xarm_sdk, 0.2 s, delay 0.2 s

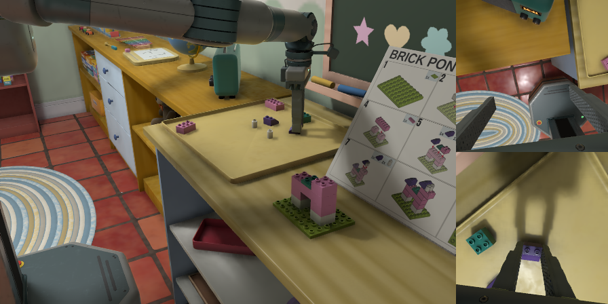R 738 -294 24, 0 0 -100, -66 -75 0, 30. L 489 184 317, 0 0 -100, 0 -100 0, 128. Base. Camera 133 -1222 442, 36 84 -41, 91 -41 -5
right.set_servo_cartesian([738.3, -294.0, 24.3, 179.7, -0.1, -41.2])
right.set_gripper_position(201)
left.set_servo_cartesian([489.0, 184.1, 317.0, 180.0, 0.1, 0.0])
left.set_gripper_position(850)
base.move(0.0, 0.0, 0.0)

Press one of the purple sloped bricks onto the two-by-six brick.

right.set_servo_cartesian([708.7, -341.1, 65.0, 180.1, 0.0, -46.7])
right.set_gripper_position(0)
left.set_servo_cartesian([489.2, 184.3, 316.8, 180.0, 0.1, 0.0])
